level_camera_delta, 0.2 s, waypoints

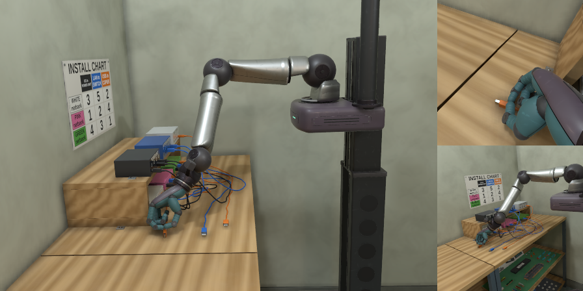R -176 485 1058, 5 87 -48, -100 0 -9, 0, tips 18 40 104, 19 54 106, 6 43 73, -10 40 65, -21 39 59. Base. Camera 496, -1 22 97, 100 5 0

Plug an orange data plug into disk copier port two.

R508502501t500498502i500502501m500500501r500500501l500500500 B500500500
